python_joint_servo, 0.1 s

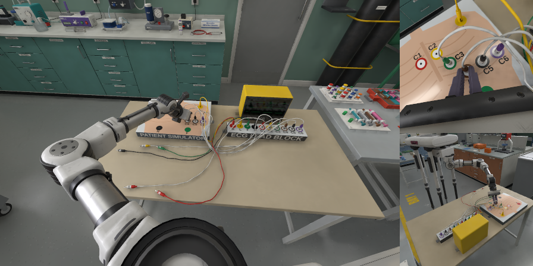R joints -45 88 101 91 -83 -43 -11, 887 -88 890, 45 -39 -80, -63 -78 2, 11. Torso joints 677. Base. Camera 247 -17 1467, 66 -15 -74, -22 -98 0
arm.servo_j([-0.787, 1.542, 1.766, 1.595, -1.443, -0.746, -0.190])
arm.gripper.move(0.011)
torso.move(0.677)
base.move(0.000, 0.000, 0.000)

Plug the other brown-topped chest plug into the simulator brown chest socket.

arm.servo_j([-0.775, 1.509, 1.786, 1.570, -1.420, -0.730, -0.184])
arm.gripper.move(0.000)
